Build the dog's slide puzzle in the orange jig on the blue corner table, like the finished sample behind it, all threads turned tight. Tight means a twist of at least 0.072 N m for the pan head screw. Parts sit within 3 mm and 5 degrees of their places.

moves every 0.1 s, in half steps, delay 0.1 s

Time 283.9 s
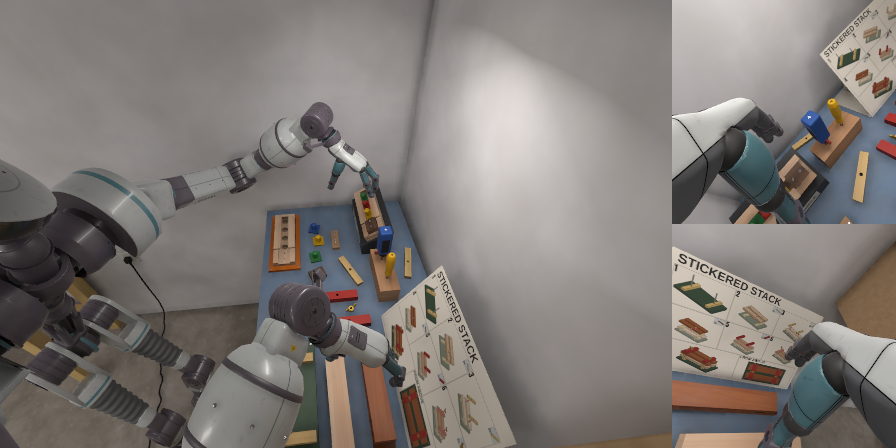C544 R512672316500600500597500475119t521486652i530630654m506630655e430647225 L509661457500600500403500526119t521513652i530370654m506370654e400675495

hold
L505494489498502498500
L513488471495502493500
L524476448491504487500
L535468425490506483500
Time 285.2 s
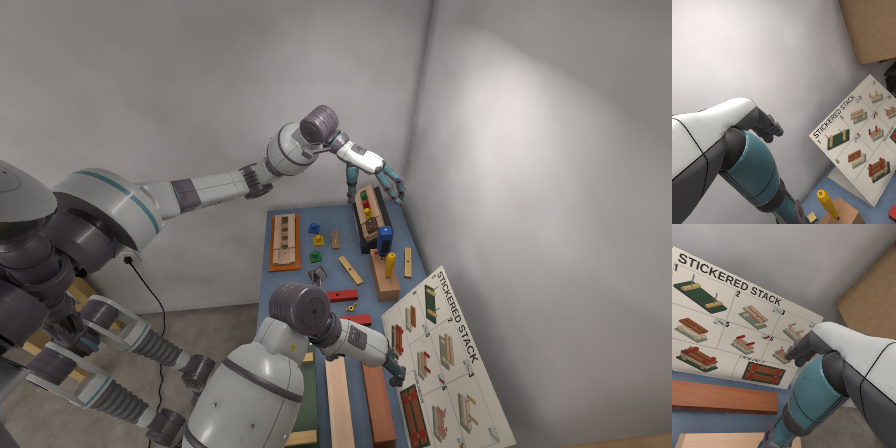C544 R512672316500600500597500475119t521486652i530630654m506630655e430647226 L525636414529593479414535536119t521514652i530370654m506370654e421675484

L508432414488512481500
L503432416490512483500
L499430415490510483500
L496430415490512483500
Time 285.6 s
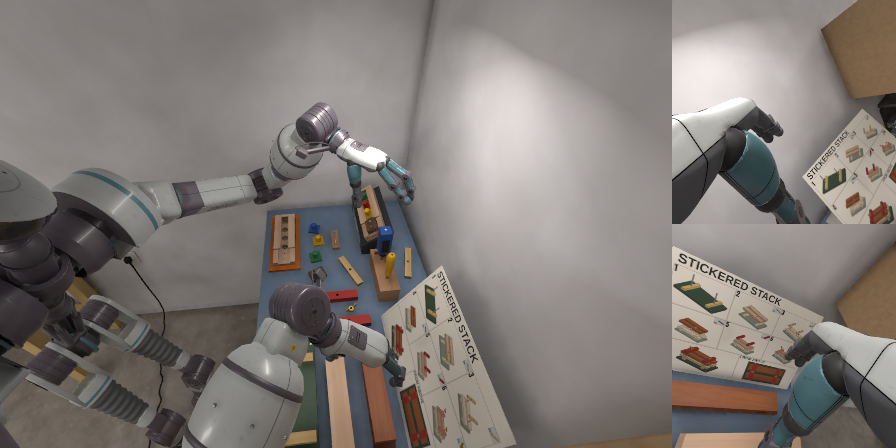C544 R512672316500600500597500475119t521486652i530630654m506630655e430647226 L526622396539587470422548540119t521514652i530370654m506370654e432674475

L491432416490512483500
L489428418492512481500
L485428420492512481500
L479428419492512483500
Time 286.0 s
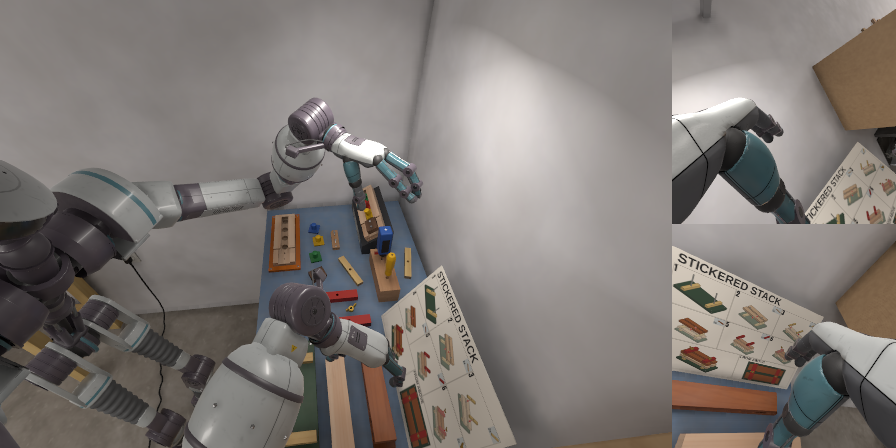C544 R512672316500600500597500475119t521486652i530630654m506630655e430647226 L524607379546580462432560543119t521514652i530370654m506370654e443671466

L475428423492512483500
L473428422492512483500
L468430424492514483500
L464430424494514483500e545482443
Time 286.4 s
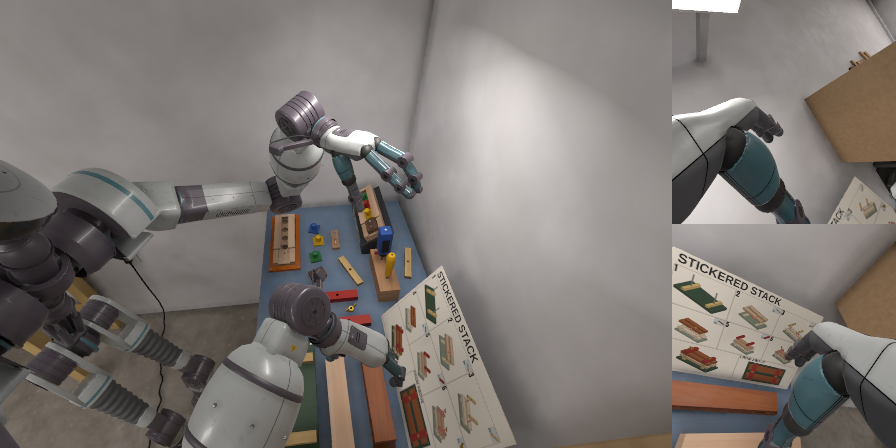C544 R512672316500600500597500475119t521486652i530630654m506630655e430647226 L519592362551572453444569545119t521514652i530370654m506370654e452668456

L460430427494512483500
L456430427494512483500
L454432428494514483500
L450432430496514483500
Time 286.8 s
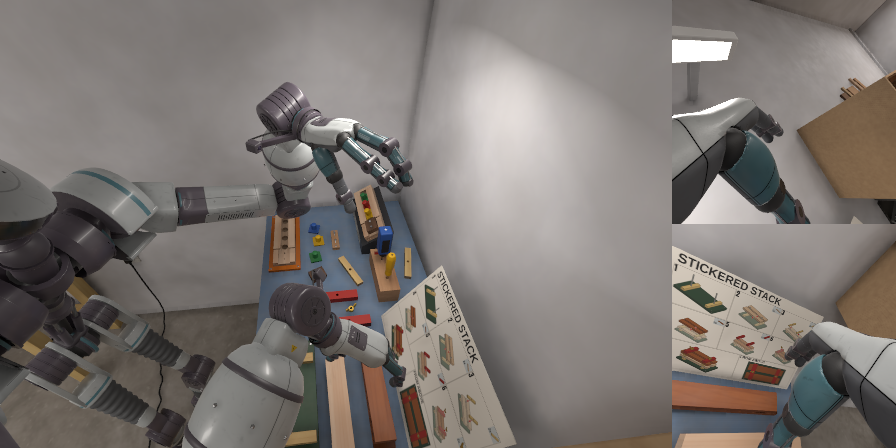C544 R512672315500600500597500475119t521486652i530630654m506630655e430647225 L510577347555564446456577547119t521514652i530370654m506370654e461662444

L448434430496514483500
L443436431496514483500
L448446440496512485500
L459458455497508488500
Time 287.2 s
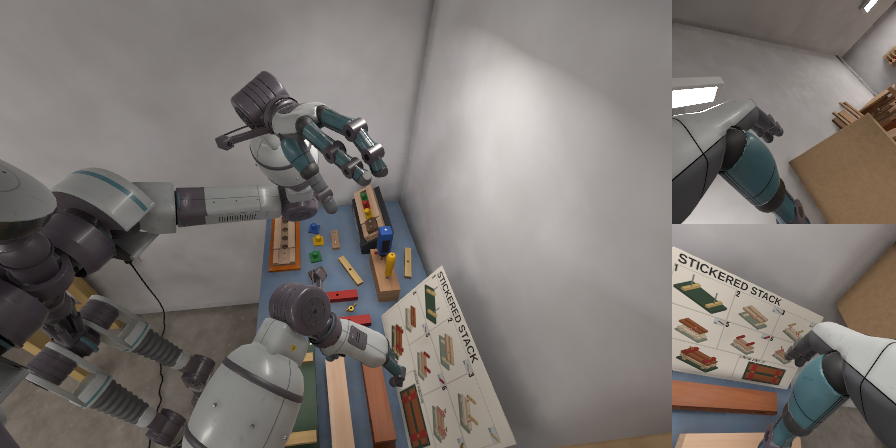C544 R512672315500600500597500475119t521486652i530630654m506630655e430647226 L499564333557557440470582549119t521514652i530370654m506370654e468655434

L477474473497506492500
L491488489
hold
hold
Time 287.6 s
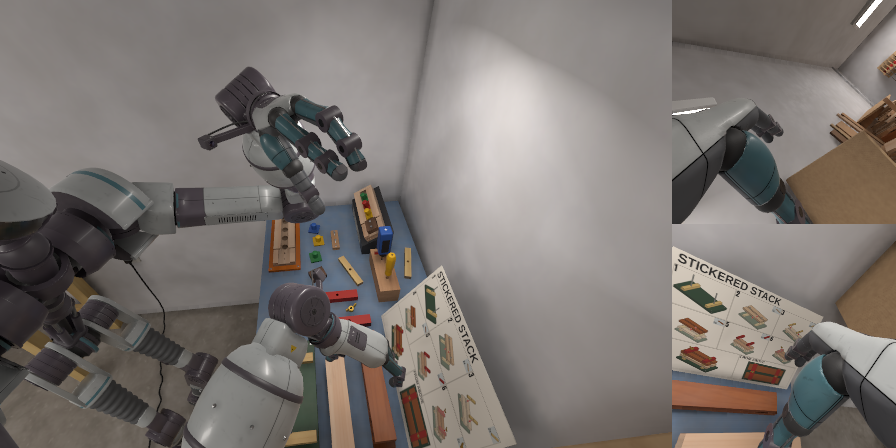C544 R512672316500600500597500475119t521486652i530630654m506630655e430647225 L496560329557554438474584548119t521514652i530370654m506370654e469653430

hold
B497501505
B489505518
B479510535
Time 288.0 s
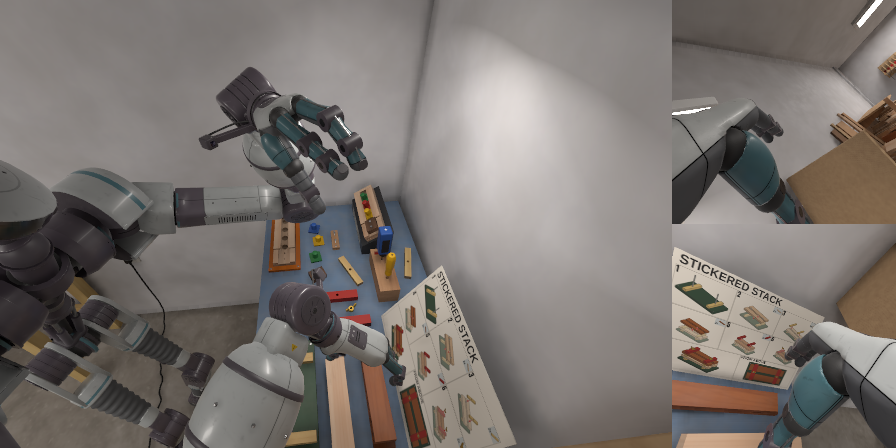C544 R512673319500600501597500476119t521486652i530630654m506630655e430647228 L496561332558554439473583548119t521514652i530370654m506370654e466653434

B469514551
B461517563
B456519571
B456519571
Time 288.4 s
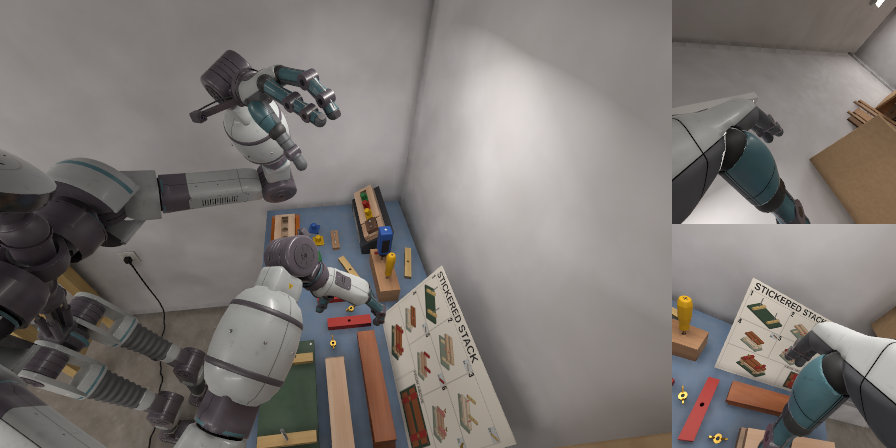C544 R501672361500600500600500493119t521486652i530630654m506630655e436647257 L482560372568554449465584542119t521514652i530370654m506370654e437653466

B459517567
B465514557
B474511543
B485507526
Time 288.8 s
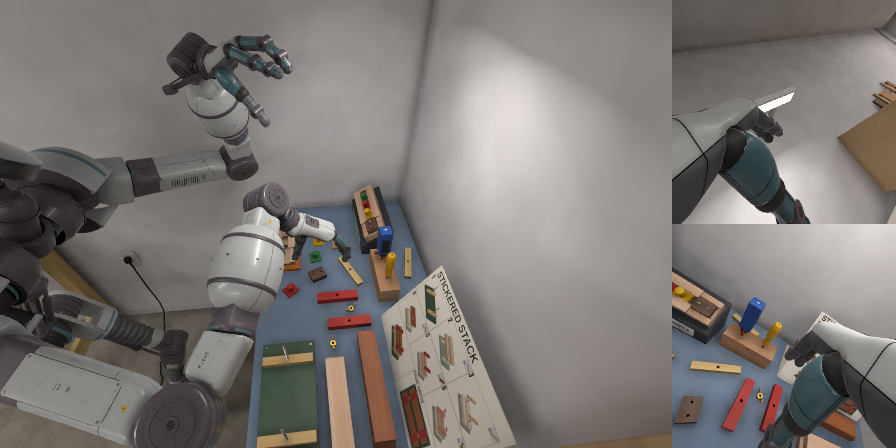C544 R482672400501600500600499510119t521486652i530630654m506630655e436647286 L461560407575553461459584536119t521514652i530370654m506370654e402653492

hold
hold
hold
hold
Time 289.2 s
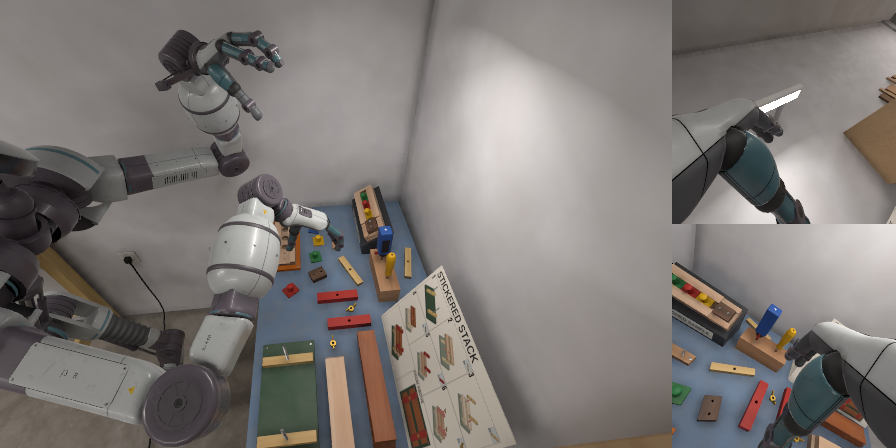C544 R481673402500600500599500511119t521486652i530630654m506630655e436647289 L461561409575554463458584535119t521514652i530370654m506370654e399653494

hold
hold
hold
hold
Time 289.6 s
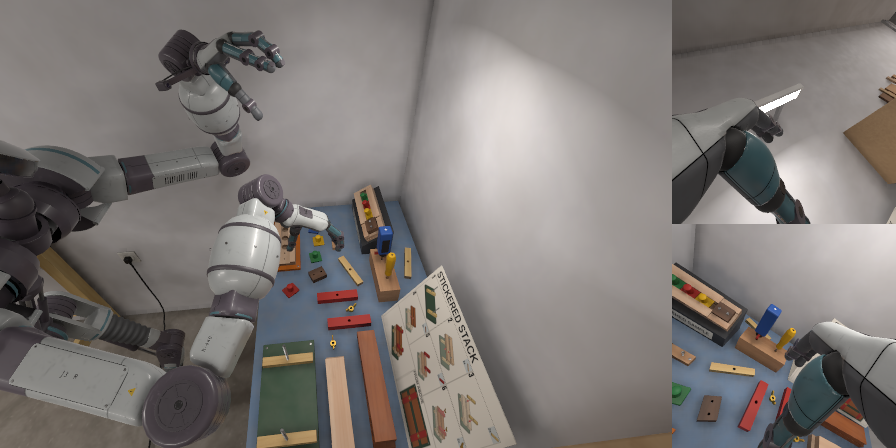C544 R480672403501600500599499512119t521486652i530630654m506630655e436647289 L460560410576553463458584535119t521514652i530370654m506370654e399653494

hold
hold
hold
hold
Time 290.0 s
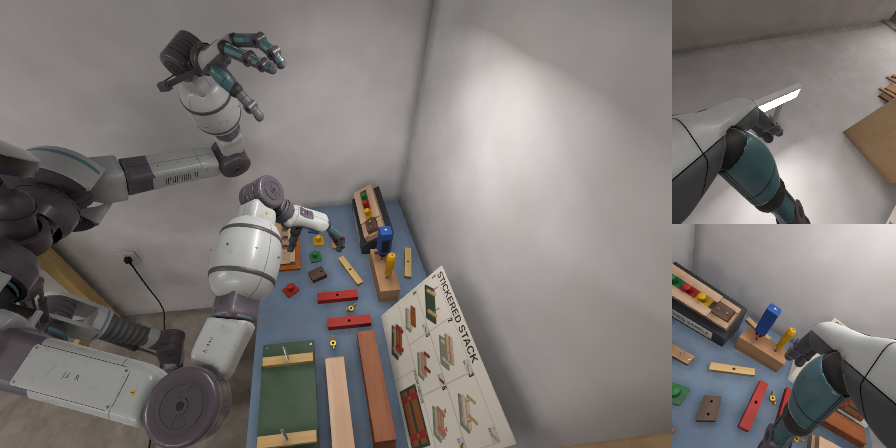C544 R481672403500600500599500511119t521486652i530630654m506630655e436647289 L461560409576554463458584535119t521514652i530370654m506370654e399653494

Ri501500500m501500500
Ri503500500m502500500
Ri503500500m503500500
Ri503501500
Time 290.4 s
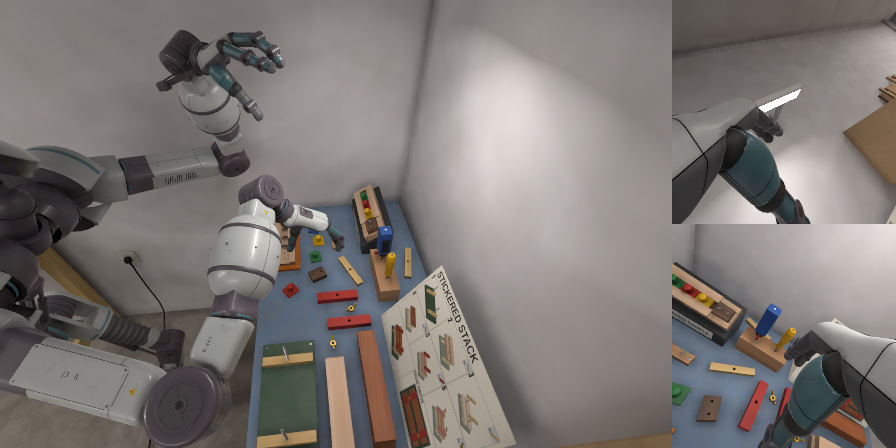C544 R481672403500600500599500512119t521486652i533629654m508630655e436647289 L461560409576554463458584535119t521514652i530370654m506370654e399653494

hold
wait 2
R498502514t500501500i500496501m500499500
R497508528500498500500t500504501i500493501m500496500
R494528540t500507501i500491501m500492500
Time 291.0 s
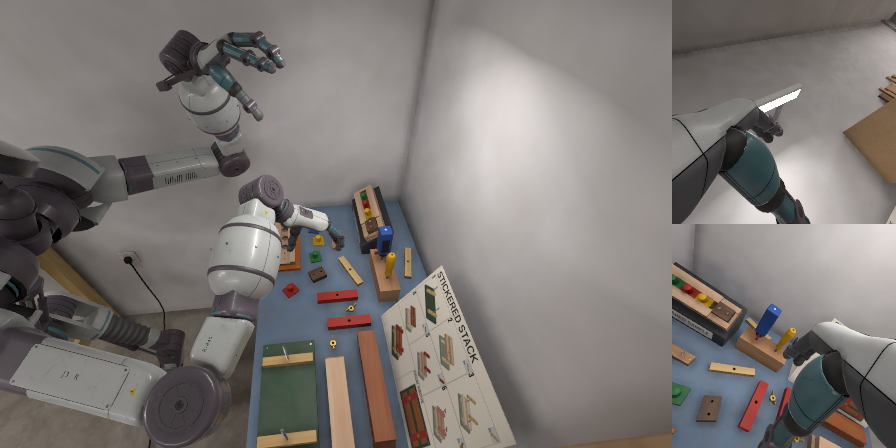C544 R481672404500600500599500512119t521487652i534628654m509630654e437647291 L460560409576554463458584535119t521514652i530370654m506370654e399653494

R495546542500498500500t500509501i500490500m500490500
R495558542500498500500t500511501i500490500m500489500
R495556542t500511500i500490500m500489500e500522532
R494558540500498500500t500511500i500490500m500489500
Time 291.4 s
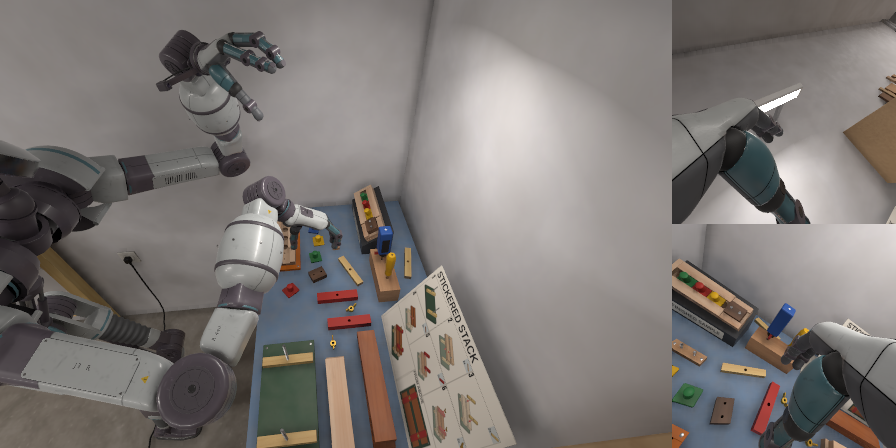C544 R479682413500600500599500513097t522499654i534614655m509618654e437653298 L460560410576554463458584535119t521514652i530370654m506370654e399653494

R494558540t500510500i500489500m500489500
R493558542500498498500t500510500i500489500m500489500
R495556544500498498500t500511500i500489500m500489500
R493556543t500510500i500489500m500489500e496524534
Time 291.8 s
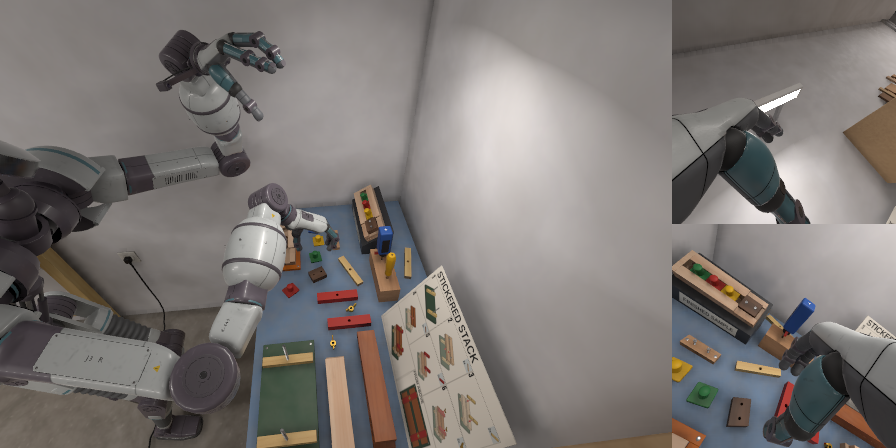C544 R478694421500600500599500514070t522511653i534601655m509604654e436659305 L460560409576554463458584535119t521514652i530370654m506370654e399653494

R493554543502498500500t500509500i500489500m500489500e496522534
R493556543502496500500t500509500i500495500m500490500e494524534
R495556544t500509500i500496500m500495500
R493554543t500500499i500497500m500499500
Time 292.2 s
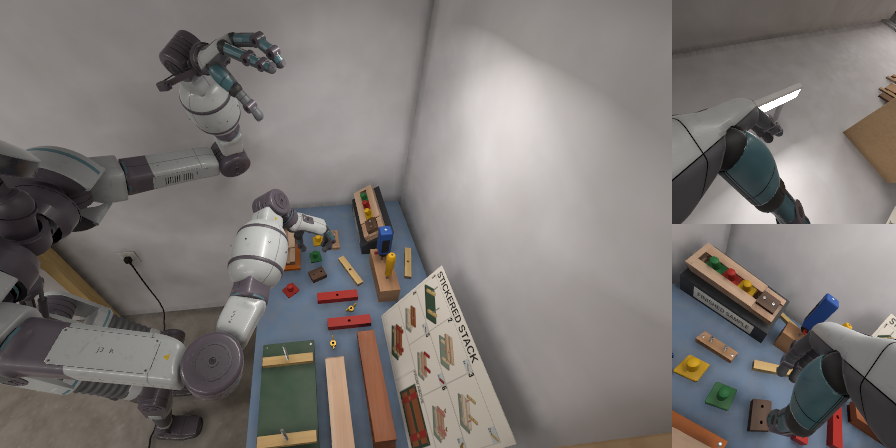C544 R477705430500600500599500516047t522523654i534590655m509590655e435663312 L460560409576554463458584535119t521514652i530370654m506370654e399653494

R493554543500498498500t500507499i499493499m500495499
R493556542t500501500i500499500m500498500
R496556538500498500500t500503500i500499500e490522533
R497556526500498500500i500503500e491520523
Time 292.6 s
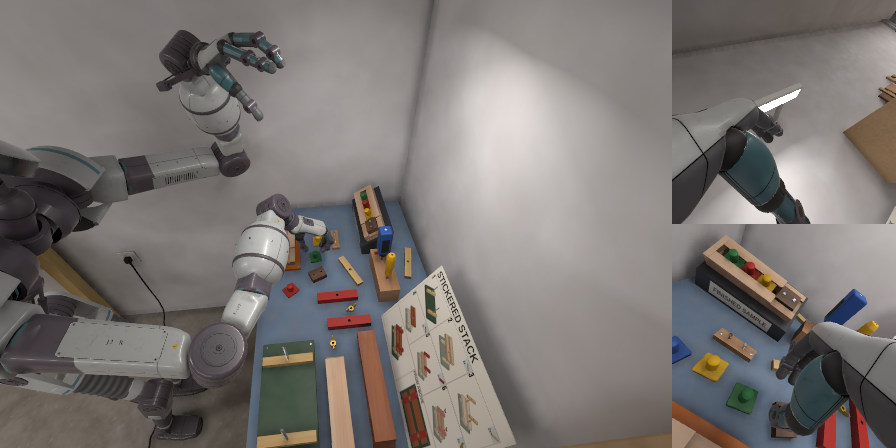C544 R476717439500600500598500517038t522528653i533586655m509587654e433669320 L460560410576554463458584535119t521514652i530370654m506370654e399653494

R498546518i500502500e492518513
R499528508
R500510502
hold
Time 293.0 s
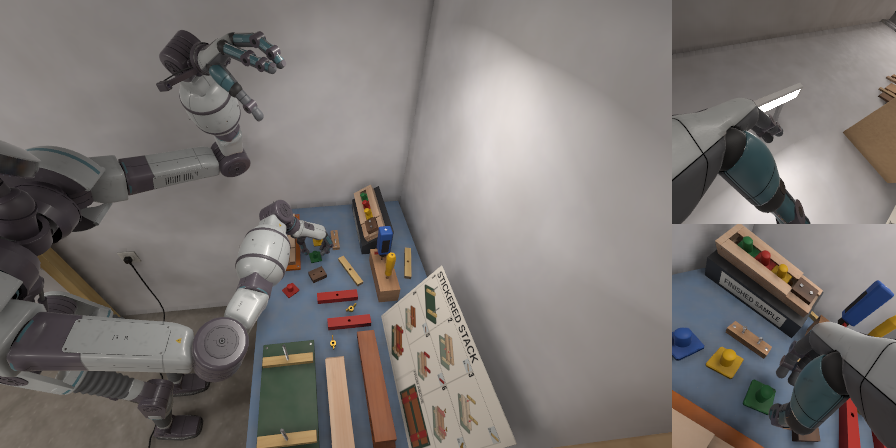C544 R476725442500600500598500518039t522528653i533588655m509588654e432671323 L461560410576554463458584535119t521514652i530370654m506370654e399653494

hold
R497512510t500501500i500498500m500498500
R496524520t500504500i500495500m500495500
R496532522502500500500
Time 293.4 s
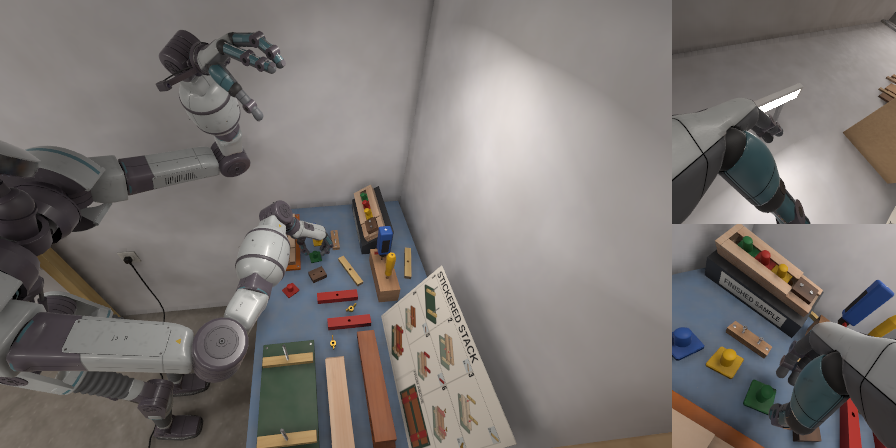C544 R476725443500600500598500518039t522528653i533588655m509587654e432672323 L460560409576554463458584535119t521514652i530370654m506370654e399653494

R498530514t500504500i500495500m500495500
R500520504t499503500i500495500m500495500
Rt499503500i500495500m500495500
Rt500503500i500495500m500495500
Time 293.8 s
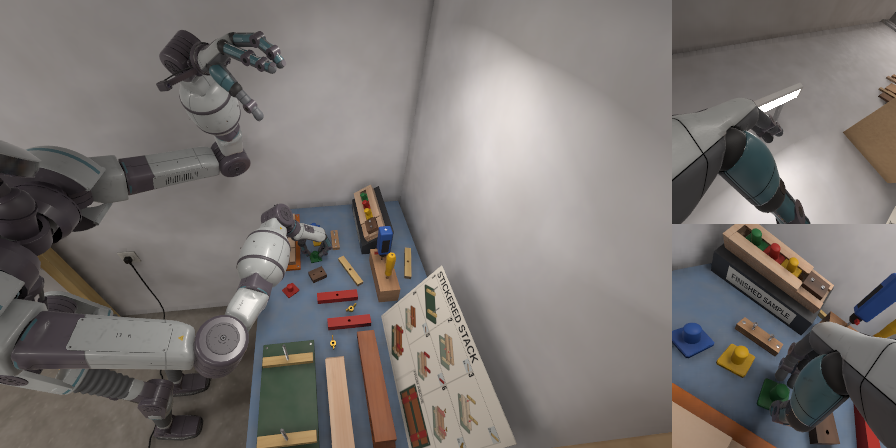C544 R475731446500600501598500518027t522533653i533580655m509580655e430675326 L461560410576554463458584535119t521514652i530370654m506370654e399653494

Rt500503500i500495500m500495500
Rt500504500i500495500m500495500
Rt500504500i500495500m500495500
Rt500504500i500495500m500495500
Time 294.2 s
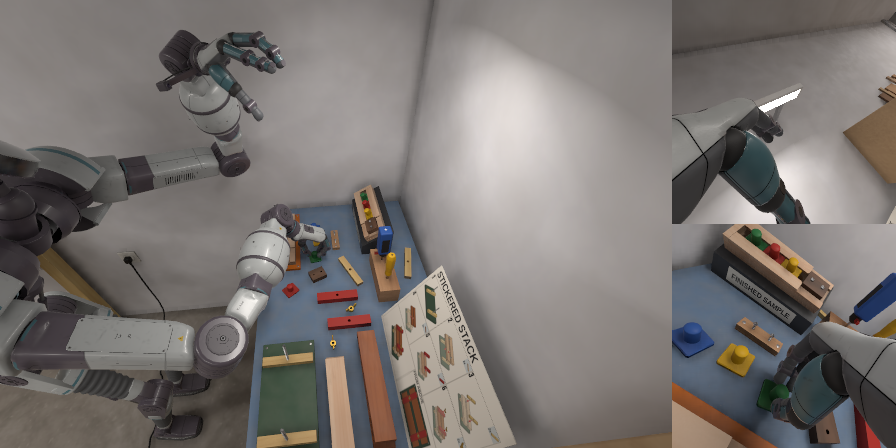C544 R475731446500600501598500518017t521537653i534575655m509574655e430675326 L460560410576554463458584535119t521514652i530370654m506370654e399653494

R500500500t500499500i500499500m500495500
Rt500503499i500498499m500499499
Rt501509498i499496498m500498498
Rt501512497i499495498m500498498
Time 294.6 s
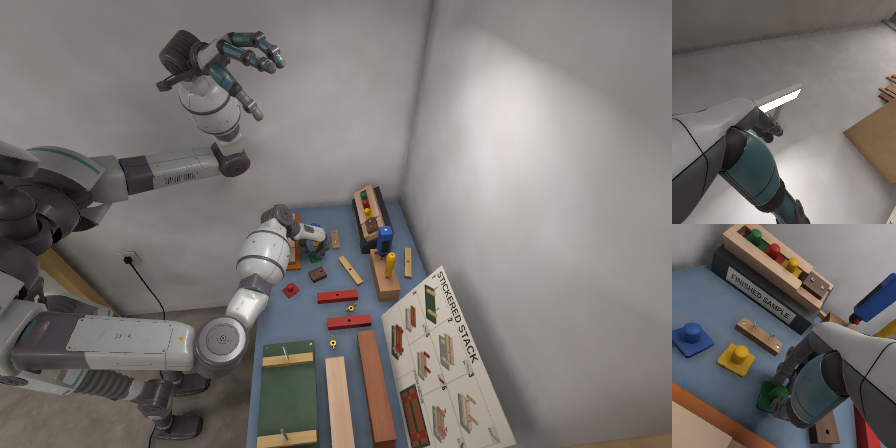C544 R475731446500600501598500518015t521537653i534573655m509571655e430675326 L460560409576554463458584535119t521514652i530370654m506370654e399653494

Rm500497498
R500498500i499494498m500496498
R496482500t501509498
R492462499e508478497
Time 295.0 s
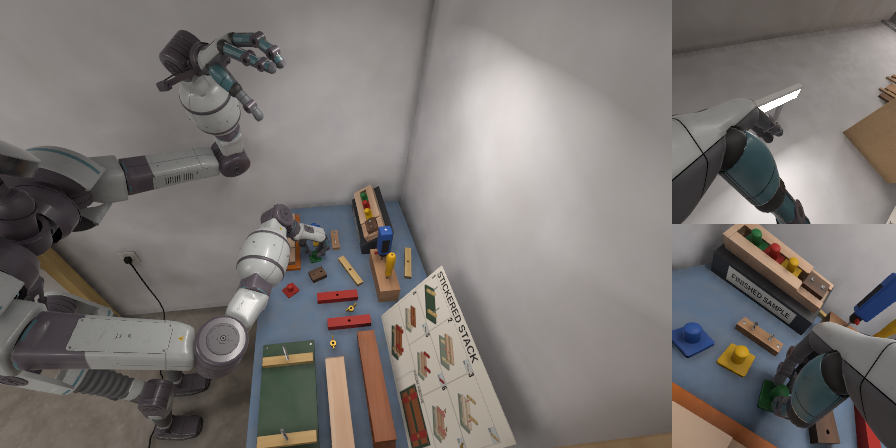C544 R475731446500600501598500518013t521539653i534573655m509572654e430675326 L460560409576554463458584535119t521514652i530370654m506370654e399653494

R477442489500504500500e511472491
R462434480500506500500e512476483
R442446463500510500500t501510497e507490471
R429464452500512502500t502511497i499493498m500495498e502502464
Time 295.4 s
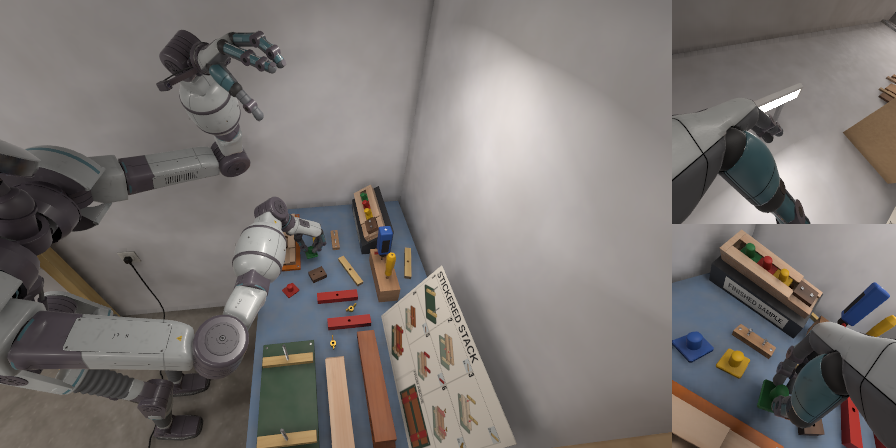C544 R469719443500600501599499515013t521539653i534573655m509572654e432671322 L460560410576554463458584535119t521514652i530370654m506370654e399653494

R422484443498512502500t502513497m500494498e497512459
R422500441498512502500i498492498e492520461
R430518444498512502500e490526463
R441532451498510502500
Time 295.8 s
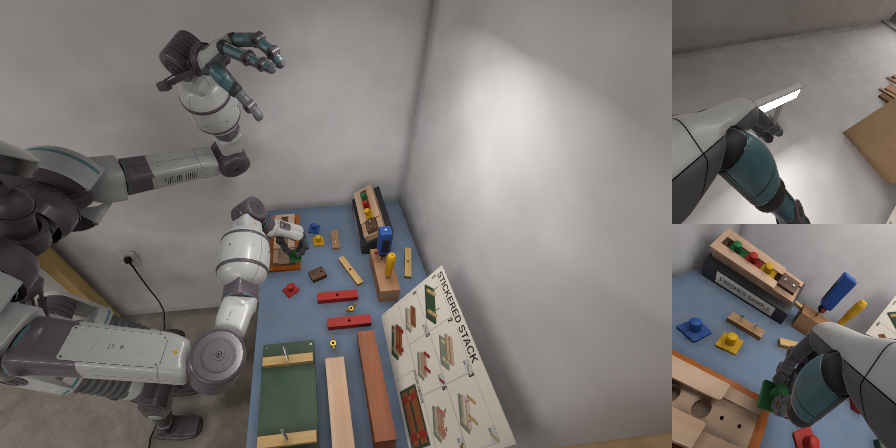C544 R454716432501600502600499507013t521539653i534573655m509571654e431674313 L460560409576554463458584535119t521514652i530370654m506370654e399653494

R460542465498506502500
R478540481
R493526493t502511497i499493498m499495498
Rt501509498i499494498m499496499
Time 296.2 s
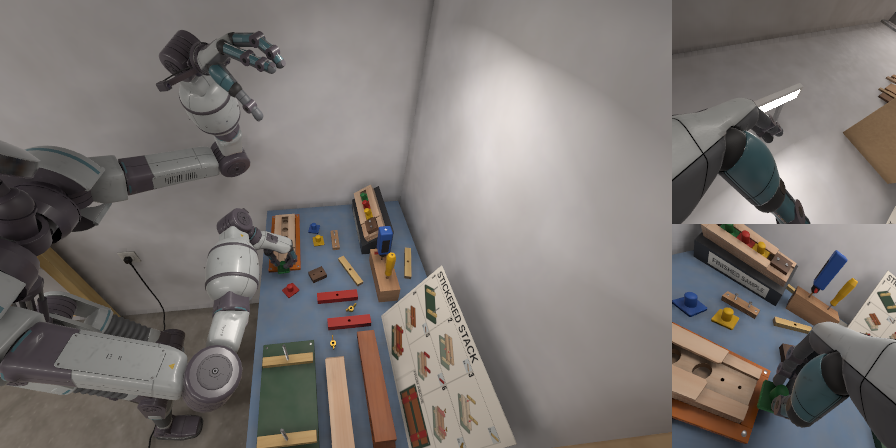C544 R446724425500600501600500503013t521539653i534573655m509571654e429680309 L460560409576554463458584535119t521514652i530370654m506370654e399653494

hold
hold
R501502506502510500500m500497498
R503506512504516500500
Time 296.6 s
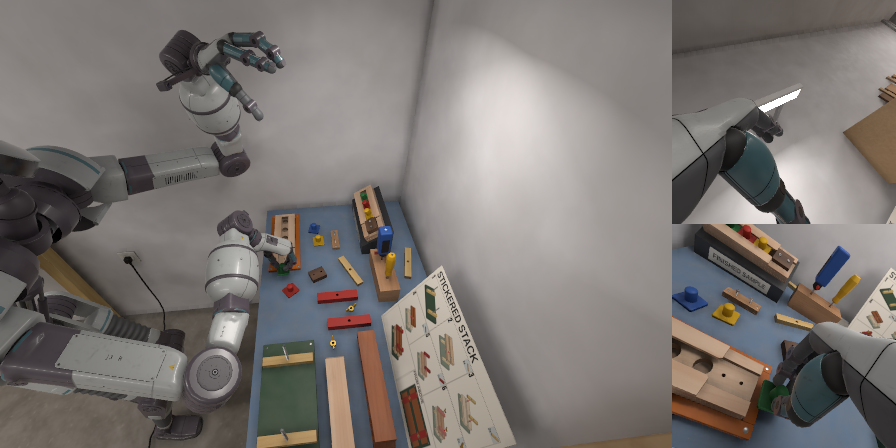C544 R446724425500600501600500503013t521538653i534573655m509571655e429680310 L460560409576554463458584535119t521514652i530370654m506370654e399653494

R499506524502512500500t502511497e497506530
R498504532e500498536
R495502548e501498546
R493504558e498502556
